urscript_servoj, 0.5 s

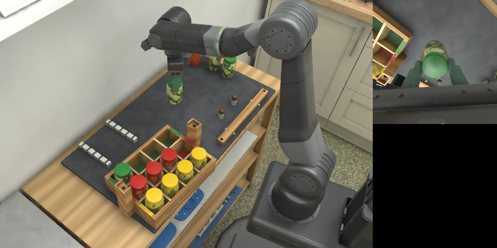R joints 7 29 78 0 73 -36, 546 -128 211, 0 0 -100, 48 -88 0, 47. Torso joints 426. Base. Camera 158 679 1056, 25 -59 -77, -91 -42 3
servoj([0.1259, 0.5089, 1.3534, -0.0035, 1.2772, -0.6277])
rq_move(146)
set_torso([0.426])
set_base([0.000, 0.000, 0.0000])

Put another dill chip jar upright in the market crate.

servoj([-0.1393, 0.4645, 1.3925, 0.0007, 1.2836, -0.3639])
rq_move(169)
set_base([0.000, 0.000, 0.0001])
